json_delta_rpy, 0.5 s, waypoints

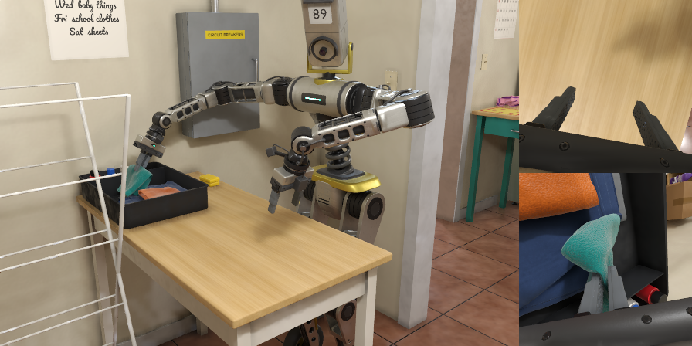R 540 -509 122, 54 0 -84, 84 0 54, 8. L 421 218 156, 2 -35 -94, -100 -6 0, 80. Base. Camera 1257 1225 631, -57 -77 -28, -80 60 -1

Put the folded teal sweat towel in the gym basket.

{"right": {"position": {"x": -29.6, "y": -0.8, "z": -29.1}, "rotation": {"roll": 0.2, "pitch": 4.0, "yaw": 0.2}, "grip": 0.05}, "left": {"position": {"x": -0.1, "y": 0.0, "z": -0.3}}, "base": {"forward": -0.1, "left": 0.0, "turn_left": 0.0}}
